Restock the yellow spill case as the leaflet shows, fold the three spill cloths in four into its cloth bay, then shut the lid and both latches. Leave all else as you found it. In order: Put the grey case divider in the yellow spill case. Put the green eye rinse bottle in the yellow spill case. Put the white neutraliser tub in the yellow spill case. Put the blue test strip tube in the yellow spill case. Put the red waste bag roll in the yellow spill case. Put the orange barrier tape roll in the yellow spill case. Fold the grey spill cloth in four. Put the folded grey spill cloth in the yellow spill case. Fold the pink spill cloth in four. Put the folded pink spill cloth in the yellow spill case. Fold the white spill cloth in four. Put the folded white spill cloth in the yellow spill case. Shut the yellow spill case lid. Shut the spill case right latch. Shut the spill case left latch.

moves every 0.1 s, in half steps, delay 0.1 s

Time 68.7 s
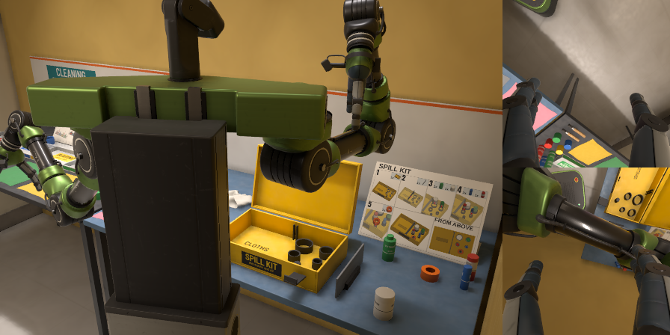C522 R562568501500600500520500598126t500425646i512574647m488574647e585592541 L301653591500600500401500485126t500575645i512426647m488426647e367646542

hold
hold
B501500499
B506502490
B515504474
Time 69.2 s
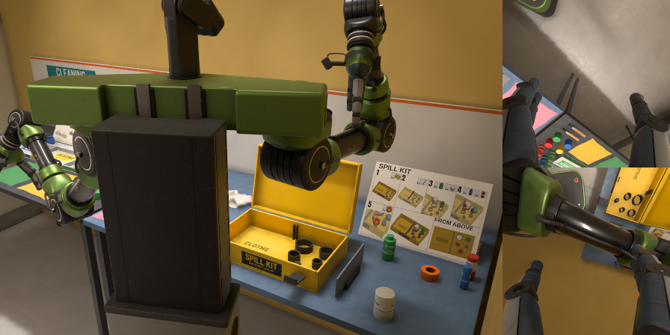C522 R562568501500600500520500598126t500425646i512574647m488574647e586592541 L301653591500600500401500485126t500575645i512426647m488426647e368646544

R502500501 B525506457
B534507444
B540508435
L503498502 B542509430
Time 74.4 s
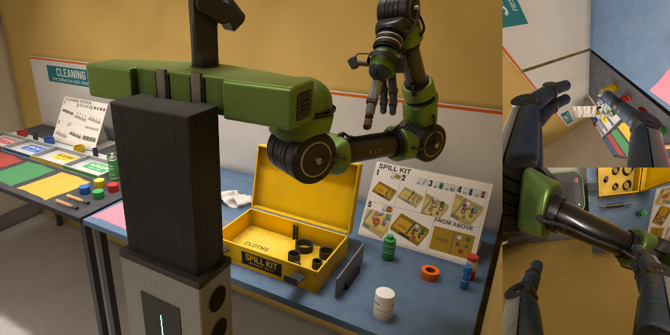C522 R574568496500600500555500584126t500425646i512574647m488574647e611592524 L411650709500544590469585459046t500532646i512469647m488469647e427660596

L523504491511462464500
L521504489510464466500
L515504491507474474500
hold
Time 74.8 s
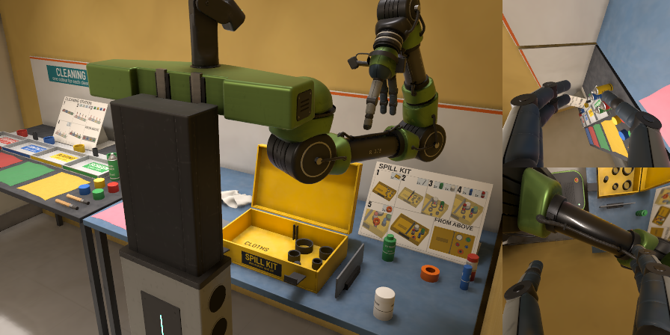C522 R574568496500600500555500584126t500425646i512574647m488574647e611592524 L415651708489539591494591460046t500532646i512469647m488469647e430662594

L503500495502494494500
hold
hold
hold
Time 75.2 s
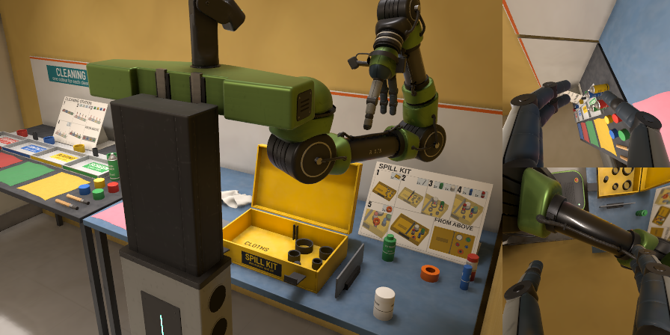C522 R574568496500600500555500584126t500425646i512574647m488574647e611592524 L415651708487539591500592461046t500532646i512469647m488469647e430662593

L507502493502488489500
L515506488502478478500
L529512480504468467500
L542514475503466462500
L561520467502466459500
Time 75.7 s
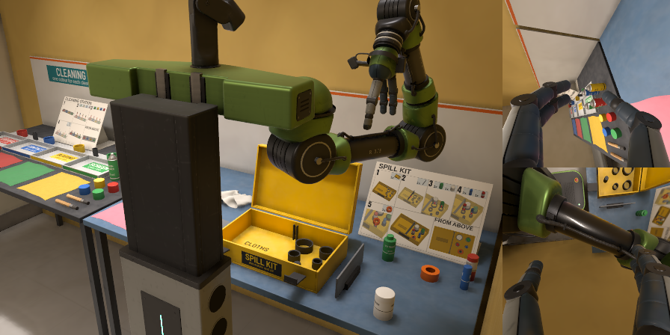C522 R574568496500600500555500584126t500425646i512574647m488574647e611592524 L418652706481540590514592463046t500532646i512469647m488469647e432663592

L575522460501468458500
L589526452499470457500
L595528447497472456500
L598530439493474455500
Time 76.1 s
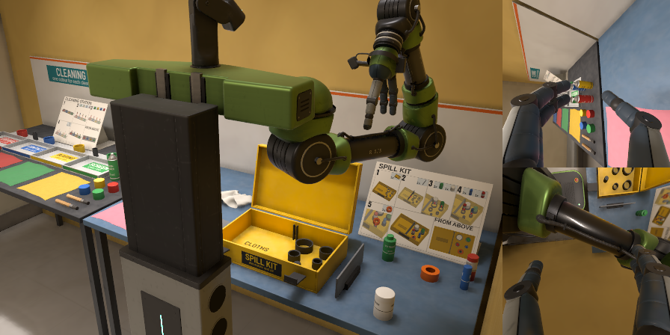C522 R574568496500600500555500584126t500425646i512574647m488574647e611592524 L429656701475544586540586468046t500532646i512469647m488469647e436666587

L598530434491474454500
L600532428488474455500
L598534423486474455500
L597534417482474458500
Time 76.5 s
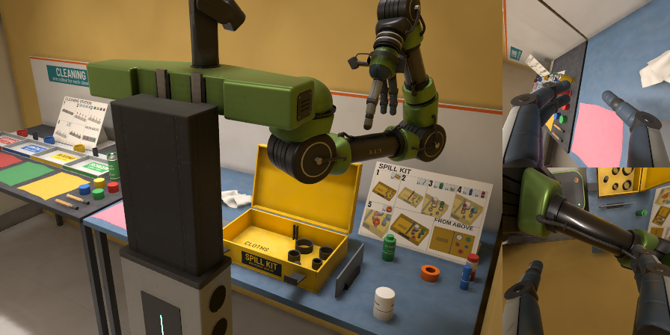C522 R574568496500600500555500584126t500425646i512574647m488574647e611592524 L445661691475554580564572472046t500532646i512469647m488469647e440669580

L595536413477474457500
L594534408476474459500
L591534401473476460500
L589534396472478461500
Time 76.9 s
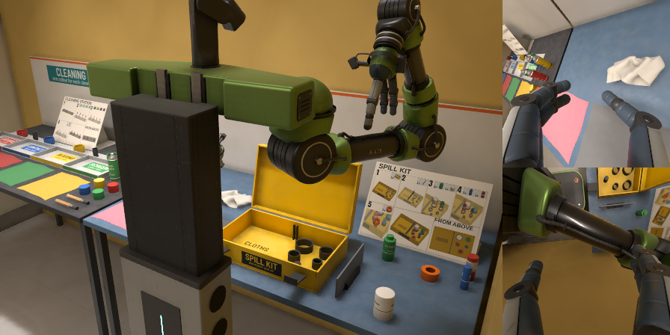C522 R574568496500600500555500584126t500425646i512574647m488574647e611592524 L460667677478568570582552475046t500532646i512469647m488469647e443672574

L590532391469480464500
L591530389469484466500
L594526392470490472500
L598522394474498477500
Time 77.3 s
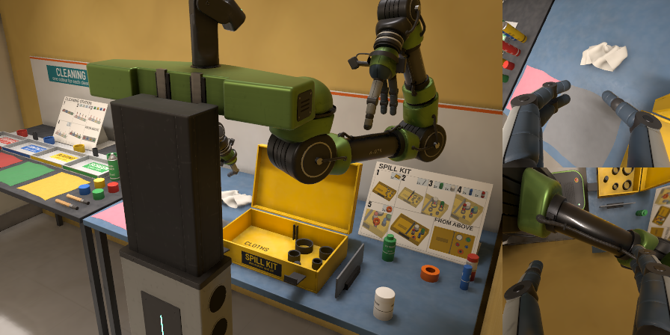C522 R574568496500600500555500584126t500425646i512574647m488574647e611592524 L475672660485581557592532478046t500532646i512469647m488469647e445674567

L602518394477506481500
L603516392479512484500
L602514391482516487500
L599514388484520488500
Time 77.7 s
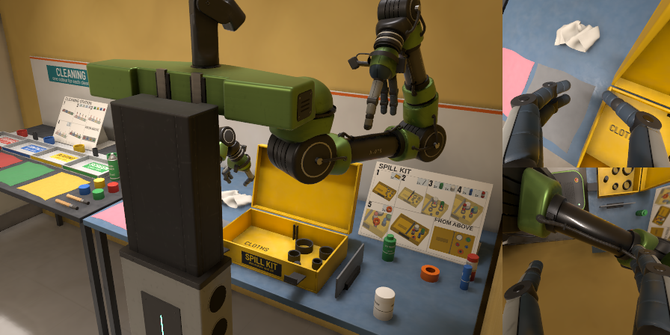C522 R574568496500600500555500584126t500425646i512574647m488574647e611592524 L491675644495588546594520473046t500532646i512469647m488469647e446675561

L594514384483522489500
L588512378480522490500
L582512374480522490500
L575510370479522492500
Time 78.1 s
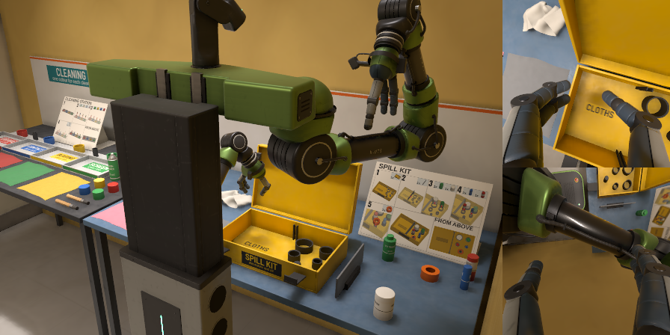C522 R574568495500600500555500584126t500425646i512574647m488574647e611592524 L506678626504592538591512461046t500532646i512469647m488469647e447676555

L567510367481522493500
L557508373480520494500
L546506385482518495500
L533504410486514496500
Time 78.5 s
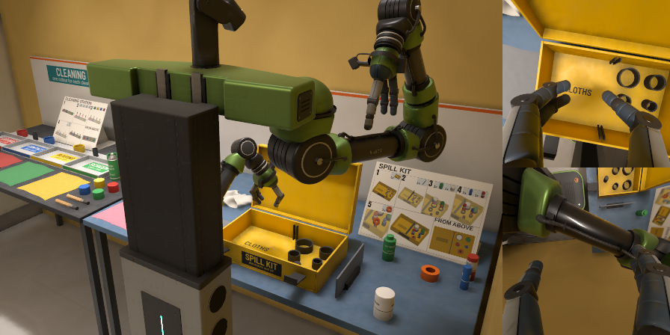C522 R574568495500600500555500584126t500425646i512574647m488574647e611592524 L517679606511595528587504451046t500532646i512469647m488469647e446677550

L522502436490510496500
L510502461494506498500
hold
hold
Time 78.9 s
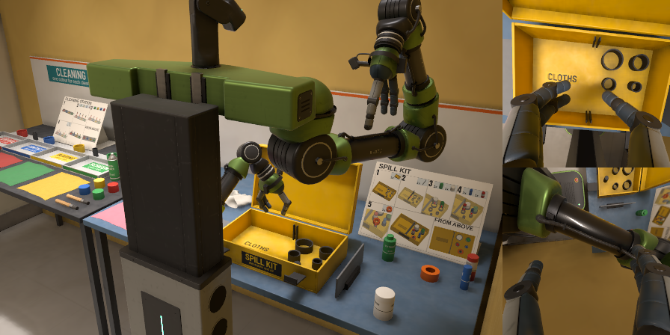C522 R575568495500600500555500584126t500425646i512574647m488574647e611592524 L521680595514596522584501446046t500532646i512469647m488469647e445677548

hold
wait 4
L494498501
hold
hold
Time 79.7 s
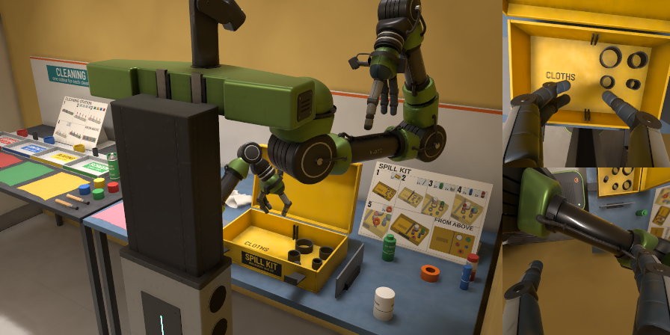C522 R574568495500600500555500584126t500425646i512574647m488574647e611592524 L521680595514597522584500446046t500532646i512469647m488469647e445677549

hold
hold
L506500494t500495500i500505500m500505500
L517502487
L537504476t500495500i500505500m500505500
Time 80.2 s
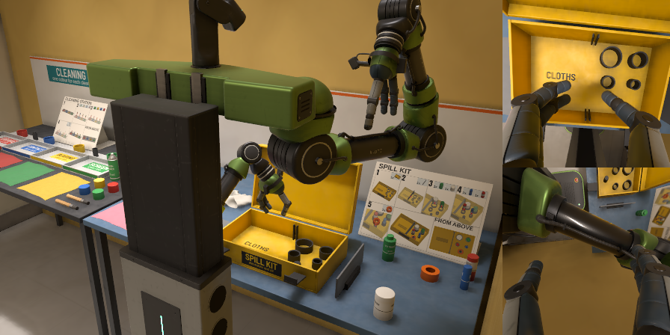C522 R574568495500600500555500584126t500425646i512574647m488574647e611592524 L522680594514597522584500445040t500529646i512472647m488472647e445677549

L554506463t500495500i500505500m500505500
L573508452t500495500i500505500m500505500
L588510442t500496499i500503499m500503499
L596512438t500486495i500511497m500511497
